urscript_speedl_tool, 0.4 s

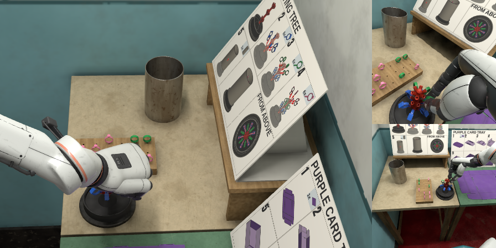R -96 1043 891, -16 94 30, 86 -2 51, 0, tips 22 56 177, 24 74 179, 9 64 89, -14 61 80, -31 60 72. Base. Camera 1157, 4 69 72, 100 -6 0

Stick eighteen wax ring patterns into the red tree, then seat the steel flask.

speedl(in_tool([0.006, -0.002, 0.009, 0.00, 0.00, 0.00]), a=5)
rq_move(255)
set_thumb([0.000, 0.000, 0.000])
set_index([0.000, 0.000, 0.000])
set_middle([0.000, 0.000, 0.000])
set_ring([0.000, 0.000, 0.000])
set_little([0.000, 0.000, 0.000])
set_base([0.000, 0.000, 0.000])
